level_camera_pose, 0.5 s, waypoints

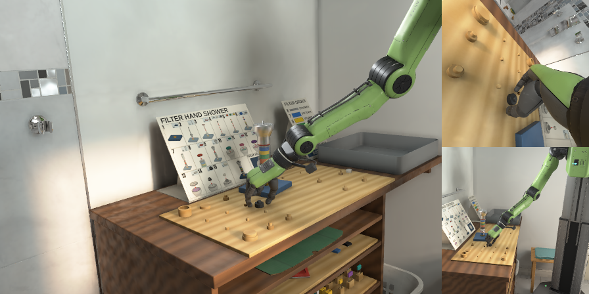R 88 401 1085, -11 91 39, -96 0 -28, 25, tips 15 18 125, 15 74 125, 6 44 74, -10 41 67. Base. Camera 427, -1 21 98, 100 6 0
R522600521489591539404500472025t500500500i500500500m500500500r500500500 B500500500

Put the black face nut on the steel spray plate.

R522600521489591539404500472011t500510500i500490501
